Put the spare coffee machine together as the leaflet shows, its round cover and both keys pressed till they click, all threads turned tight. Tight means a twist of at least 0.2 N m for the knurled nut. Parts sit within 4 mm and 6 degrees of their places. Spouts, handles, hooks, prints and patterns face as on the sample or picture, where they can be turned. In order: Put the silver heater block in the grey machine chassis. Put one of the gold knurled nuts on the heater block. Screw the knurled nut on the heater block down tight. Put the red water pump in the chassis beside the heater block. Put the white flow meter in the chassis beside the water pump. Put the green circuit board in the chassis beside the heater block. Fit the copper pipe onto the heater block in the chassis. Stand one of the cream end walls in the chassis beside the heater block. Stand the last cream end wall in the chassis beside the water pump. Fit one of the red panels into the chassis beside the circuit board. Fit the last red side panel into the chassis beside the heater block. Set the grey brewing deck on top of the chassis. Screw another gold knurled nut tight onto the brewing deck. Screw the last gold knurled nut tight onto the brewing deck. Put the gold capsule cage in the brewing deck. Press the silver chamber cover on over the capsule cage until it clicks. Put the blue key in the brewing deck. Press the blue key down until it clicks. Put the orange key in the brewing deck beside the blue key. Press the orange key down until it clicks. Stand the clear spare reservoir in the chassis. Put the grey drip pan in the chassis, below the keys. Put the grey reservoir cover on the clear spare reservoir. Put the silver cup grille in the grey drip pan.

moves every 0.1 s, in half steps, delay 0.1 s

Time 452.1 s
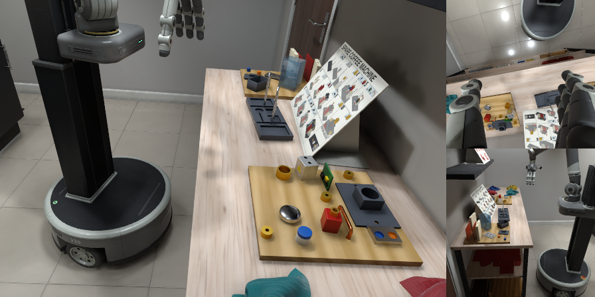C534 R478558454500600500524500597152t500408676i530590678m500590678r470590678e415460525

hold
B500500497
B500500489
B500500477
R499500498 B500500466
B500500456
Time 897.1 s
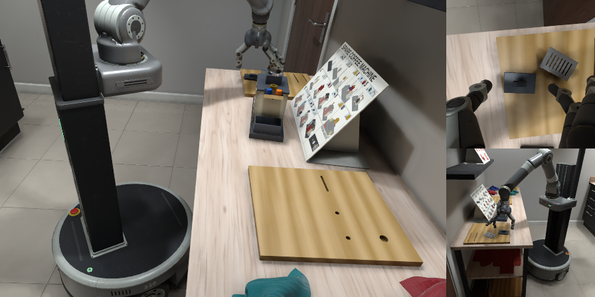C534 R548618596506597524599498486114t500430676i530625657m500567678r470623659e470492553

R500528497t500507500m500495500
R500526500m500495500
R500522500t500493500m500496500
R500512500t500503500i500495504m500483499r500496504
Rt500502500i500500501m500499500r500501500
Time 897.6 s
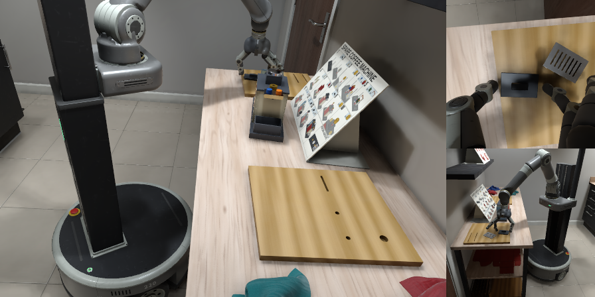C534 R548626595505597524599498486091t500441676i530625657m500555678r470624657e473495554

Rt500509500i500499501m500491500r500498502
Rt500502500i500503498m500507500r500501499
Rt500502500m500495500
Rt500508500m500488500
Rt500512500m500488500
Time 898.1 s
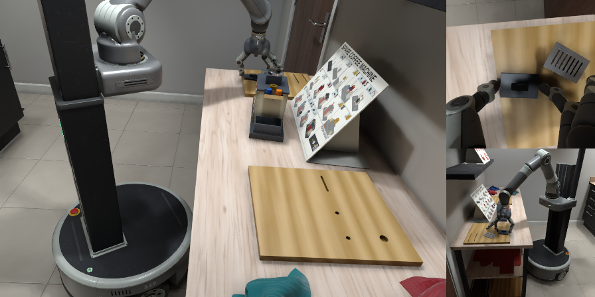C534 R548626595505597524599498486082t500445676i530625657m500549678r470622659e473495554

Rm500488500
Rt500498500m500488500
Rt500502499m500495499
Rt500508499i500496503m500487497r500499500
Rt500516498i500493506m500480494r500496504
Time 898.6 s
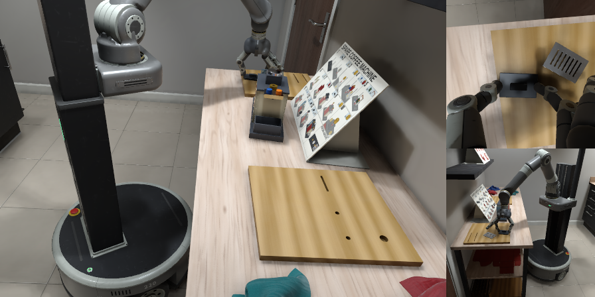C534 R548626595506597524599498486064t500450676i530625657m500537679r470622659e473495554

Rt500517497i500493506m500478493r500492506
Rt500514498i500492506r500493506
Ri500492506r500492506
Ri500492506r500492505
Ri500492505m500480494r500493505
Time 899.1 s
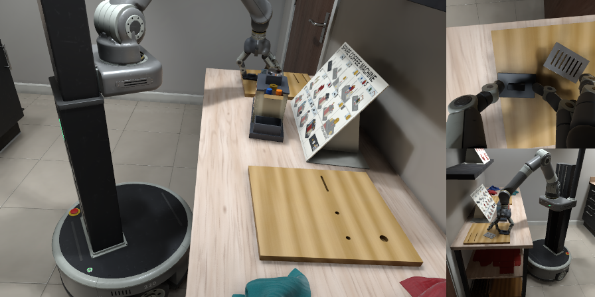C534 R548626595505597524599498486056t500454675i530615665m500534678r470613667e473495554

Ri500492505
Ri500492505r500495503
R500500497i500492505r500500499
R500488494
R502470487r500499500
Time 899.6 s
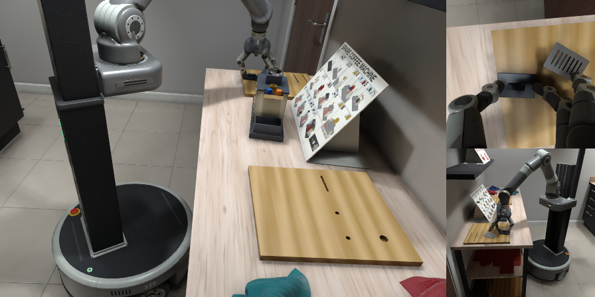C534 R548626595505597524599498486056t500454676i530603672m500534678r470604673e473495554

R504448468r500494503
R508430445r500492504
R511418430
R511412421r500495502
R512414416r500496502
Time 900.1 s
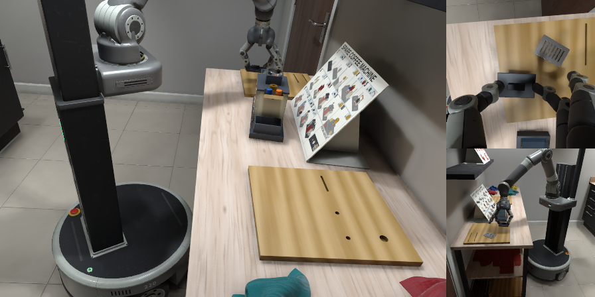C534 R550610584506597524599497486056t500454676i530600675m500534678r470599674e468486545

R513418412
R514430403e484472453
R516444396
R518466389
R518486384
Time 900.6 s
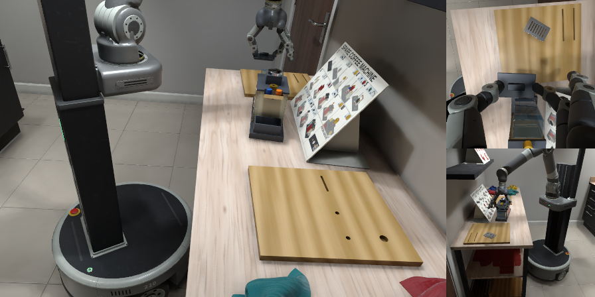C534 R553590558506597524599497486056t500454676i530600675m500534678r470595676e463476530

R516502391
R514510406
R509518437
R504520468498500501500
R501514489
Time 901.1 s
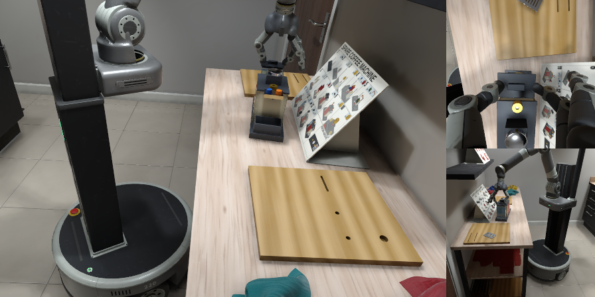C534 R558590531505597524599498486056t500454676i530600675m500534678r470595676e467475521

hold
hold
hold
hold
hold
hold
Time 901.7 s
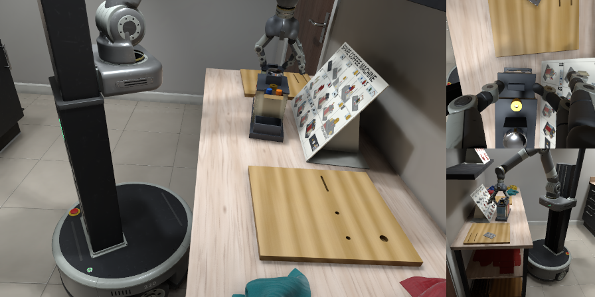C534 R558592530505597524599498487056t500454676i530600675m500534678r470595676e469476522

R502502499508500503500
R502504496517500507500
R502506493
R500506497
R497506503
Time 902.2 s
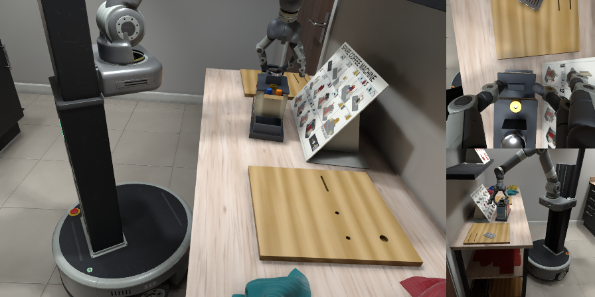C534 R558593529502595531599502487056t500454676i530600675m500534678r470595676e472477520

R500504500
R505502493
R506500492
R503500495
R502500499497500500500
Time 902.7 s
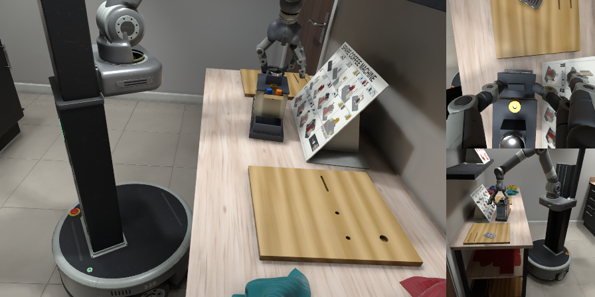C534 R559594529502595531599502487056t500454676i530600675m500534678r470595676e473478520

R500502500495500497500
R498504504492500497500
R497506505492500497500
R498508504492500497500
R498504501495500497500
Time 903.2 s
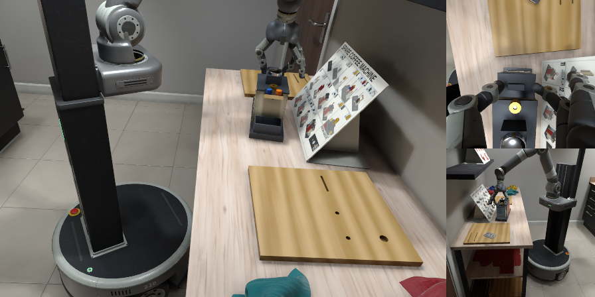C534 R558595529504597525599499486056t500454676i530600675m500534678r470595676e471477522

R498502501
hold
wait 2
Rt500512498i500502498m500483495r500503499
Rt500506499i500512493m500495498r500514492
Rt500499500i500516490m500508500r500517491
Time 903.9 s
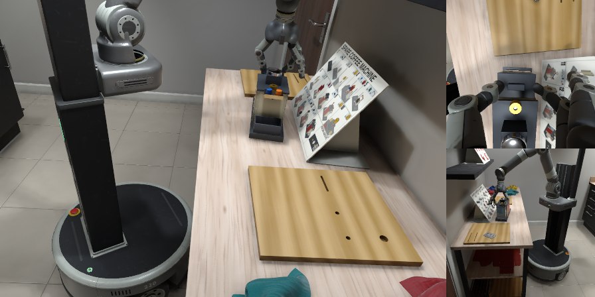C534 R558595529505597523599498486056t500454676i530600675m500534678r470595676e471477522

Rt500497500i500516489m500512500r500526483
Rt500496501i500511491m500514501r500517488
Rt500495501i500511491m500508501r500510492
Rr500505496
Rt500496500
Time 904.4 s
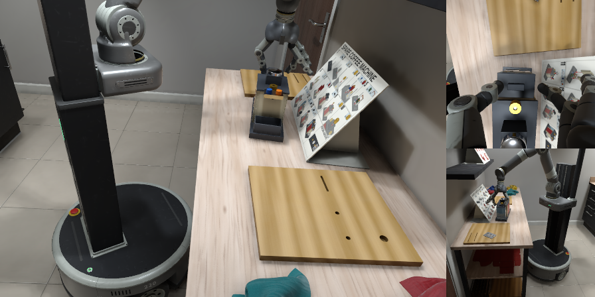C534 R558595529505597523599498486071t500453676i530619661m500547678r470621661e471477522

R500496500
R498486501t500496500r500503497
R498476501t500498500
R500472500t500501500
R500480500
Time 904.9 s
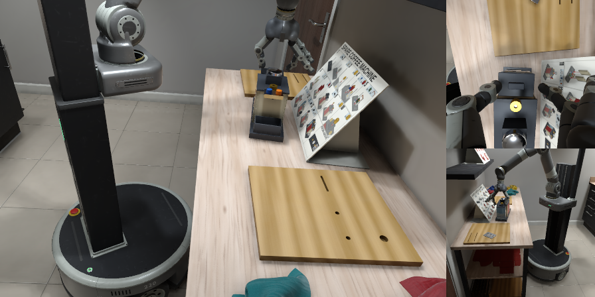C534 R558592529505597523599498486075t500449676i530625657m500547678r470622659e469476522

R500492500t500502500
hold
hold
hold
R504494510501502502500t500492500m500508500
R505492524503504500500t500483500m500517500
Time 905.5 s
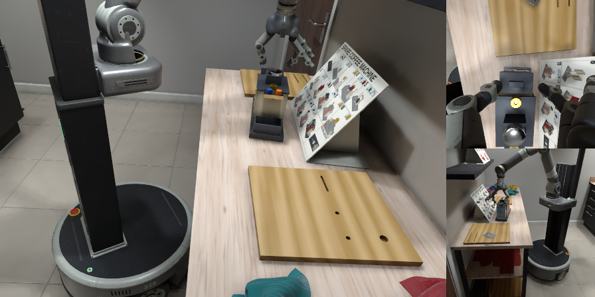C534 R558590529505597523599498486073t500451676i530625657m500547678r470622659e468476521

R510506552509508498500t500477500m500523500
R514524578513514497500e511512528
R519536595516516497500e514518535
R522542605517518496500
R522542608519520494500
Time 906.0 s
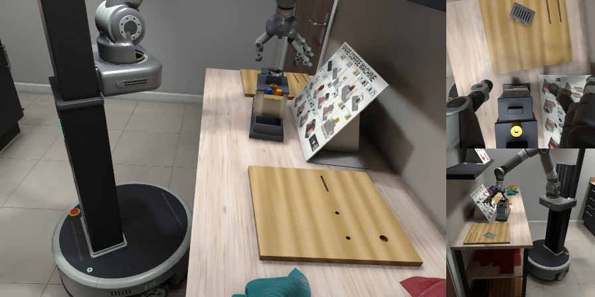C534 R561593546509595531597499477118t500429676i530625657m500570679r470622659e470478526

R520542609519520491500
R520544609519520491500
R520544609519520491500
R523544609518520490500
R522542608518520490500
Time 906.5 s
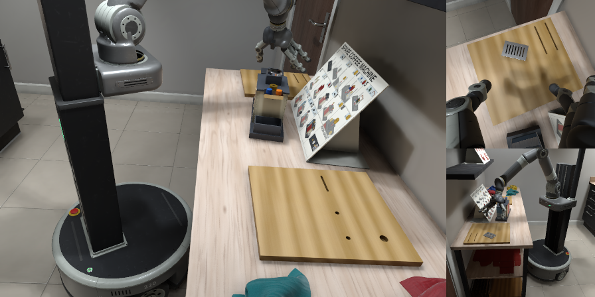C534 R568606577521587544591499459120t500428676i530625657m500571678r470622659e475485537

R518542598515518490500e516534539
R515540585513516491500e516532537
R510534557510510494500
R506528529506506495500
R505514509
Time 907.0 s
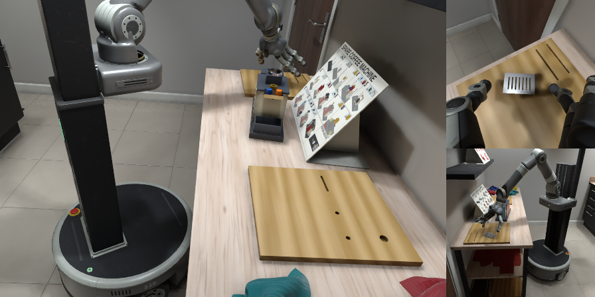C534 R572617602533580550584499446120t500427676i530624657m500571678r470622659e480494546

hold
hold
hold
hold
hold
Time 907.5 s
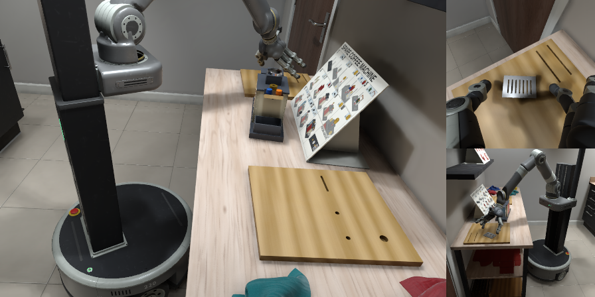C534 R573619603535579551583499445120t500427676i530624657m500571678r470622659e481495547

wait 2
R499510498t500511500m500493500
R500520497t500514500m500489500
R502528499m500489500
R500530500m500491500
R499528498m500496500
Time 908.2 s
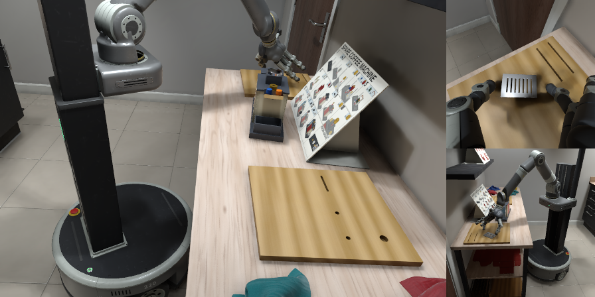C534 R573623602535579551583499445100t500438676i530624657m500562678r470622659e483497547

R500520500t500492500r500503498
R500510500t500500501i500498502m500489499r500501499
Rt500502500i500500499m500498500r500502498
Rt500507500i500499500m500493500r500500499
Rt500504499i500501499m500504500r500501499
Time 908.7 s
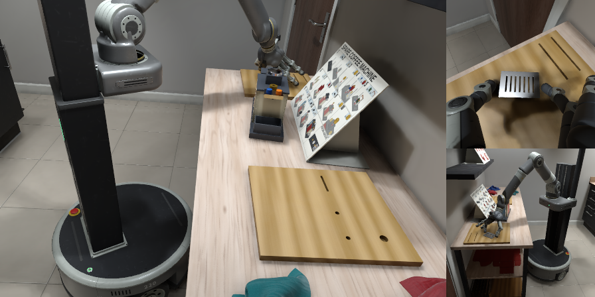C534 R573627602535579551583499445091t500438677i530624658m500552678r470623658e485500548

Rt500503499m500496500r500501499
Rt500510500m500488500
Rt500510500m500488500
Rt500512500m500488500
Rt500501500m500488500
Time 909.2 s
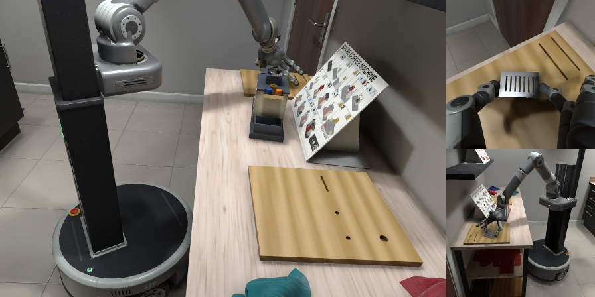C534 R573627602535579551583499445074t500448676i530623659m500544678r470624657e485499548

Rt500500499m500499500
Rt500505499i500500499m500491498r500497502
Rt500512499i500496503m500484496r500493506
R500502500t500516498i500493506m500477494r500493506
Ri500493506r500492506
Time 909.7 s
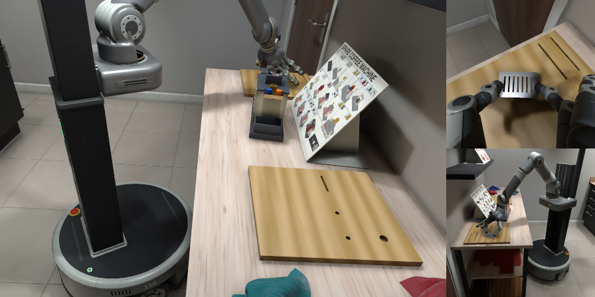C534 R573627602535579551583499445060t500453675i530619662m500537678r470622659e485499548

Ri500494504r500492506
Ri500495504r500492506
Ri500496503r500492505
Ri500494504r500492505
Ri500497502r500492505
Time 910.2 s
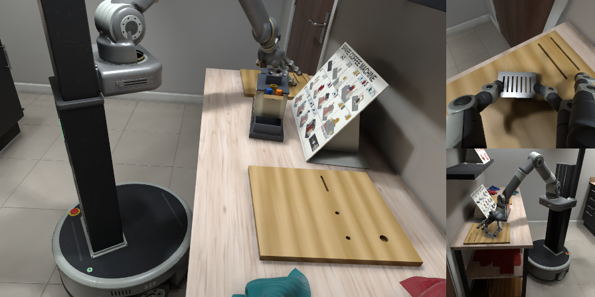C534 R573627602535579551583499445060t500453675i530610669m500537678r470611667e485499548

R500500500i500499500r500492505
R500486500i500499500r500492505
R498466501i500498501r500492505
R500436500i500495503r500493504
R500410497i500494503
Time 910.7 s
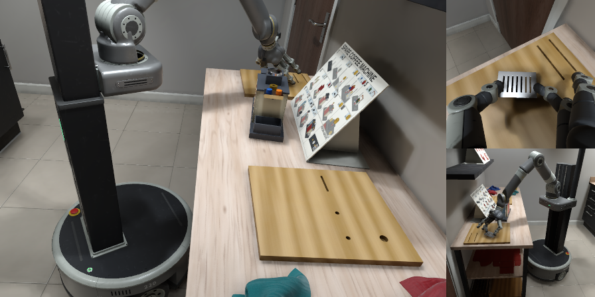C534 R573624602535579551583498445060t500453675i530606671m500537678r470602673e483497547

R497394487500498500500
R495390470500496500500
R490406440498494501500i500497501r500499500
R487430411500494503500i500496502
R484454392501492502500
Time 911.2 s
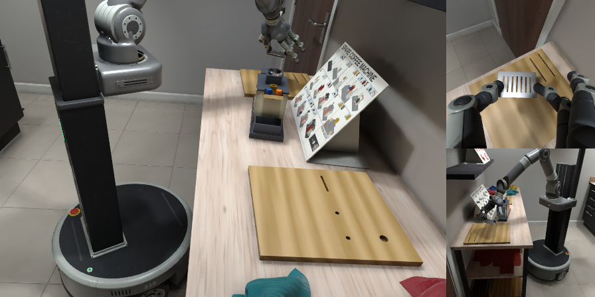C534 R571597595534579551585498447060t500453675i530599674m500537678r470597676e471483538

R483470382500490500500i500497501r500498501e482470442
R480478379500490500500
R480480382500490503500
R480480379500490503500
R482480378500490500500
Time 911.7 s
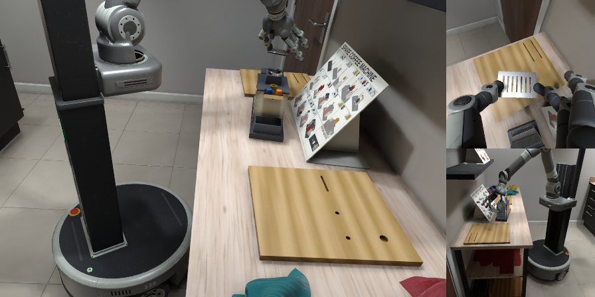C534 R566587564530579554589498454060t500453675i530595676m500537678r470595676e466475521

R480478379500490500500
R480478379500490503500
R482478381500492503500
R483480380500492500500
R480478379500490500500
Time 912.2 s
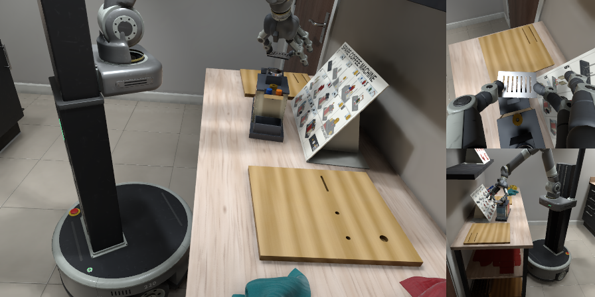C534 R561581531525579557592499461060t500453675i530595676m500537678r470595677e464472509

R480478379498490501500
R482478381500490503500
R482478381501490502500
R482480378500490500500
R482480381500490500500
